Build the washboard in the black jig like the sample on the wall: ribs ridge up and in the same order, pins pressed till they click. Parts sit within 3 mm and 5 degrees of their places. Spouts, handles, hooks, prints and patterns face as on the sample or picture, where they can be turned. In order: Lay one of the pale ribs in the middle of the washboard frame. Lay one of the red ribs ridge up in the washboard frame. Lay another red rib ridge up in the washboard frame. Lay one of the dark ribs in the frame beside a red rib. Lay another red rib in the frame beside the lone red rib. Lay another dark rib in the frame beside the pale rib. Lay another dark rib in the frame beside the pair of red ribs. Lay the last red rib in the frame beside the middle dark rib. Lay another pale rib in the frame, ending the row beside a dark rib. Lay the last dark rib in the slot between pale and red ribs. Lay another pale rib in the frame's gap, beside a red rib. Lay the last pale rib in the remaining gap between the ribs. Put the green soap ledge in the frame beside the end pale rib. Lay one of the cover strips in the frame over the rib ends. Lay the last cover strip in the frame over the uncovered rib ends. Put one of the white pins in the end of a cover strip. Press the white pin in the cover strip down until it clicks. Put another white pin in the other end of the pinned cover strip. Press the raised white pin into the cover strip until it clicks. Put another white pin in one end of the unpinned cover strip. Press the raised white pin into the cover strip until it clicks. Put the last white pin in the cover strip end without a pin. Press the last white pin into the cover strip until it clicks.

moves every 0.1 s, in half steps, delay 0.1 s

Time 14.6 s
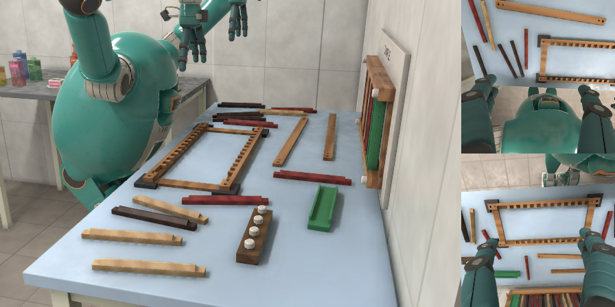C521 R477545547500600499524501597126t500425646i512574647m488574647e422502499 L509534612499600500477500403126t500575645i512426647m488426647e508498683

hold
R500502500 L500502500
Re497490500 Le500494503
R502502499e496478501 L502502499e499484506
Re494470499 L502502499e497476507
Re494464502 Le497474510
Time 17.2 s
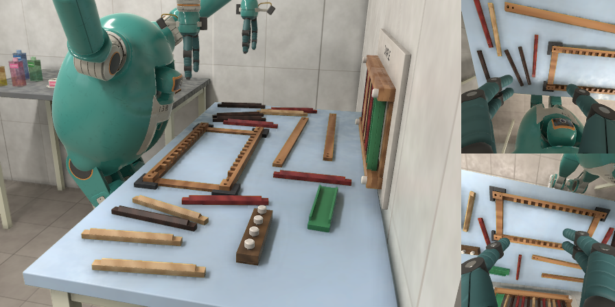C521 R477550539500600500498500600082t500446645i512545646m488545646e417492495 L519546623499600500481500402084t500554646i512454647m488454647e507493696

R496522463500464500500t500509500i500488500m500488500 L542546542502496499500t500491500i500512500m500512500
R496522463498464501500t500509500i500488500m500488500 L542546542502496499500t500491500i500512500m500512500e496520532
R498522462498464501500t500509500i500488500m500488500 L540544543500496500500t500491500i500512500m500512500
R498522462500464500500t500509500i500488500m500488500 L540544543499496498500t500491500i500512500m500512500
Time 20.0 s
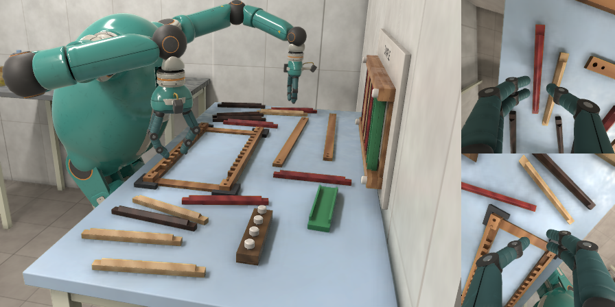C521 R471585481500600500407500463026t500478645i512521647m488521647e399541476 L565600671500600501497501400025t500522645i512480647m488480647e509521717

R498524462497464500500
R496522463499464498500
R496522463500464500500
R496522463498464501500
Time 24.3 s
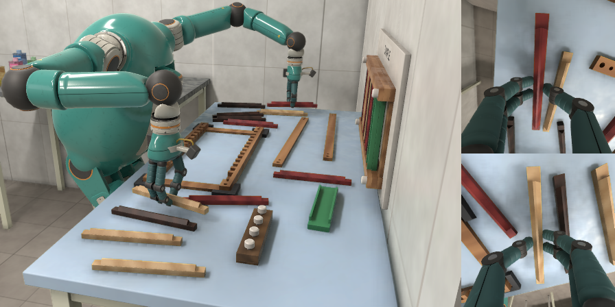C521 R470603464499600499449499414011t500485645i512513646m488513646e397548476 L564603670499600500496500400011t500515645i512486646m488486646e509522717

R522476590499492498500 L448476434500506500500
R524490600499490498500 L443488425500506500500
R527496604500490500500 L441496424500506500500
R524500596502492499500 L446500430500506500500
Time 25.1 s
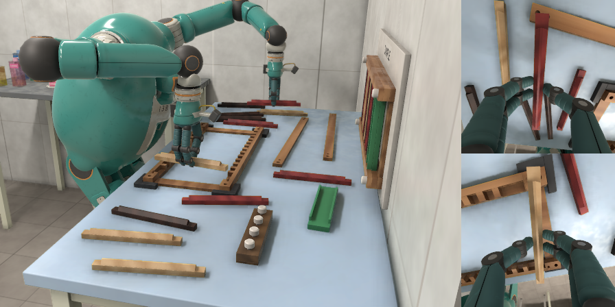C521 R479596499501600498460498408011t500485645i512513646m488513646e409533475 L544596644500600500488500401011t500515645i512486646m488486646e513517709

R523500592502490499500e578574499 L450502432498506501500
R526496596500490497500e593562510 L447498428499506498500
R527502604500490497500e604556520 L441502427500506500500
R525500605500490497500e610532528 L441500424500506500500
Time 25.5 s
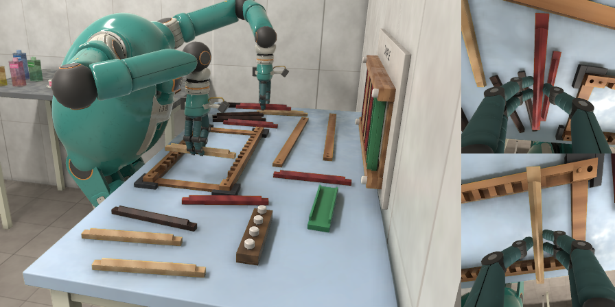C521 R484597521502600498466499406011t500485645i512513646m488513646e426549475 L531596629500600500484500401011t500515645i512486646m488486646e517515699

R524500600500490500500e609516533 L443500425498506501500
R523502592500492500500e599506536 L446500430498506501500
R519506579502492499500e579496535 L452500436500506500500
R513516560502494499500e554496528 L462502449
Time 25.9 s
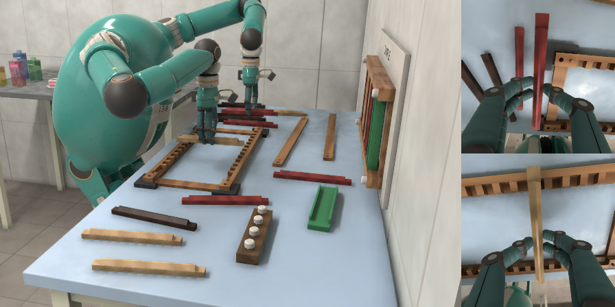C521 R490597543503600498473499404011t500485645i512513646m488513646e450554482 L519596612500600500479500402011t500515645i512486646m488486646e521514684

R508518539e534504520 L471502462498502501500
R504518519 L481502477498502501500
R502516506502498499500 L490502485
R500510500
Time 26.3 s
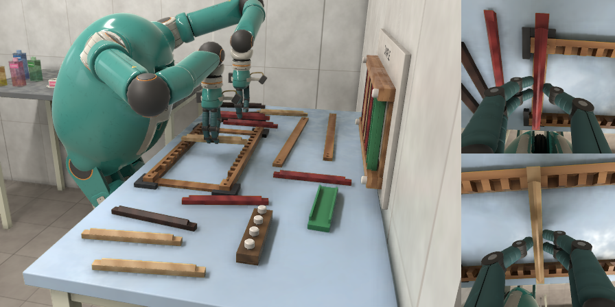C521 R492601552503600498476499403011t500485645i512513646m488513646e458554487 L512597604500600500477500403011t500515645i512486646m488486646e522514674

R500504500500500500500 L498502497
hold
hold
hold
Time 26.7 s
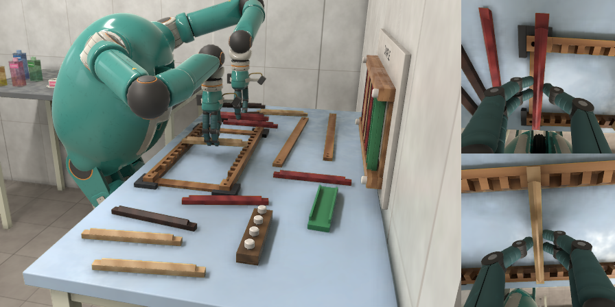C521 R492602553503600499476499403011t500485645i512513646m488513646e458555487 L511597602500600500477500403011t500515645i512486646m488486646e522514673

R500506500496500501500
R500510500494500502500
R500510500496500501500
R500508500
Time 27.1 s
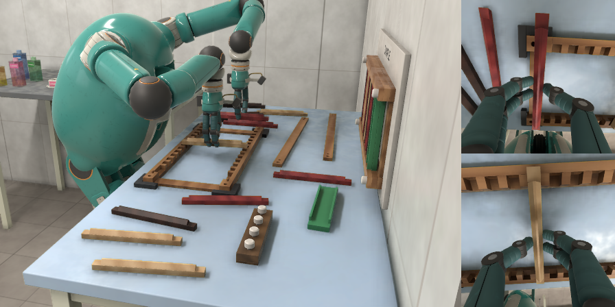C521 R492603553503600496476497403011t500485645i512513646m488513646e459556488 L511597602500600500477500403011t500515645i512486646m488486646e522514673

R496504501
R496502501
R498506501500500503500
R500510500501500504500
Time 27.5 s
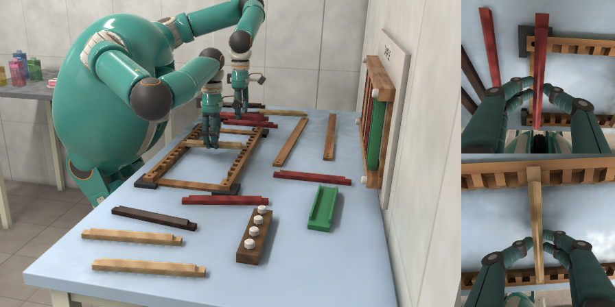C521 R491604553503600495476496403011t500485645i512513646m488513646e459557488 L511597602500600500477500403011t500515645i512486646m488486646e522514673

R502510499502500506500
R502510499
R500508500
hold
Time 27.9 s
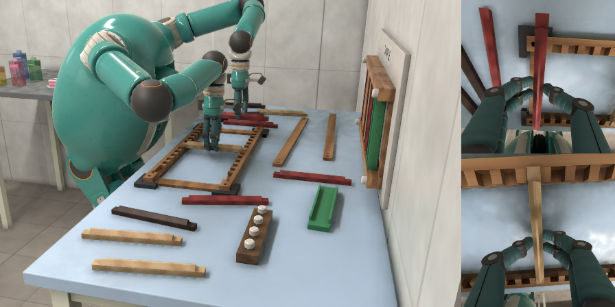C521 R491607553500600496476496403011t500485645i512513646m488513646e460558488 L511597602500600500477500403011t500515645i512486646m488486646e522514673

hold
hold
Rt500505499i500496499m500496499
Rt500499500i500499500m500499500
Rt500499500i500502500m500502500
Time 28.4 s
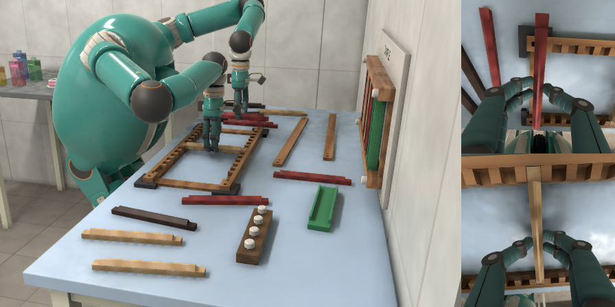C521 R491607553500600496476496403011t500485645i512513646m488513646e459558488 L511597603500600500477500403011t500515645i512486646m488486646e522514673

Rt500499500
hold
hold
R500496500 L498498497
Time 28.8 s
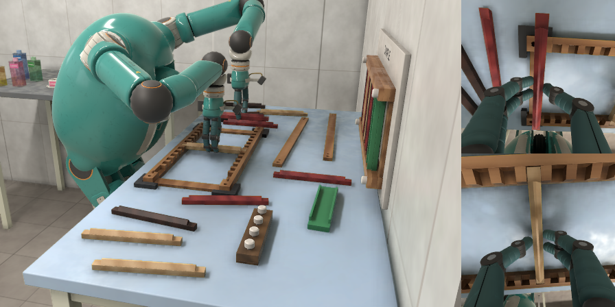C521 R491607553500600496476496403015t500483645i512515647m488515647e459558488 L511597603500600500477500403011t500515645i512486646m488486646e522514673

R500490500 L494496492
R500478500e504480499 L492496489
R502466499i500501500m500501500e507460495 L489496488500500497500
R518460487e503454493 L489498488
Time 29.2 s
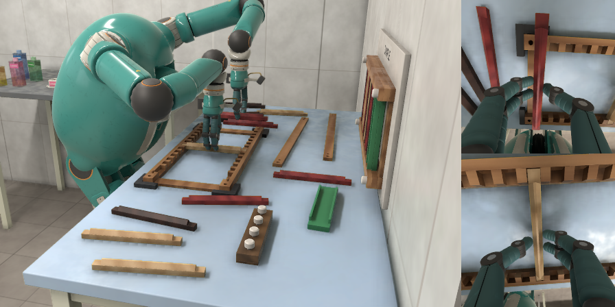C521 R491604553499600496476496403015t500483645i512516646m488515647e460556488 L510597601500600500477500403011t500515645i512486646m488486646e522514671

R543464470t500499500e495466493 L489500488
R564472455i500501500m500501500e494478495 L490498485
R575486447503500500500e494488495 L490500485
R582496442 L491502487
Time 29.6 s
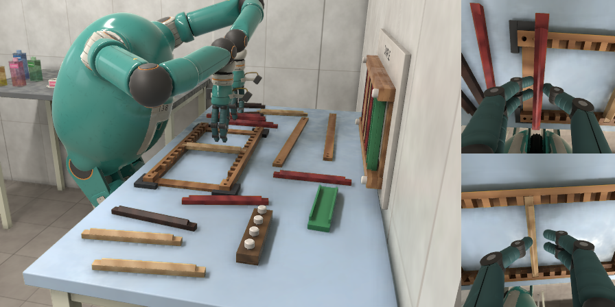C521 R500597547499600496476496403017t500482645i512516647m488516647e460548487 L508596598501600500477500403011t500515645i512486646m488486646e522513667

R585498440 L491500487499500498500
R583500441500502497500 L489500488
R582500442 L489500488
R582500442 L489502488
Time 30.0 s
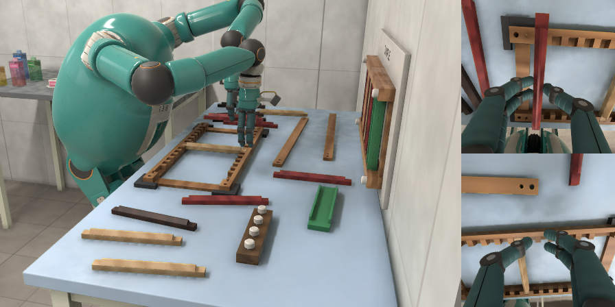C521 R518596533499600498476498403018t500482645i512517647m488517647e461548488 L505596595501600500477500403011t500515645i512486646m488486646e522513664

R582500440500500500500 L491502487
R583500441502500499500 L491504487500500497500
R583500441 L489506488
R578502445 L490508490
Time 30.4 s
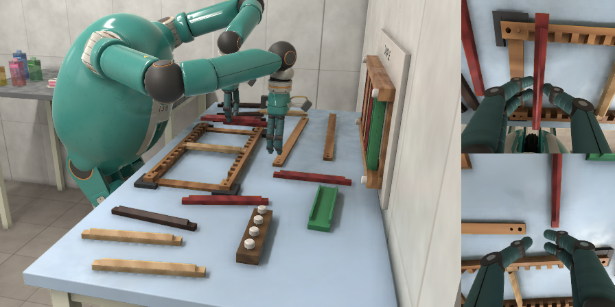C521 R536596520499600499475499403018t500482645i512517647m488517647e468548493 L503597592502600500477500403011t500515645i512486646m488486646e521513660

R575506450 L492508489
R562514459 L494512492
R544520469 L495514493
R526520482500500497500 L497516495
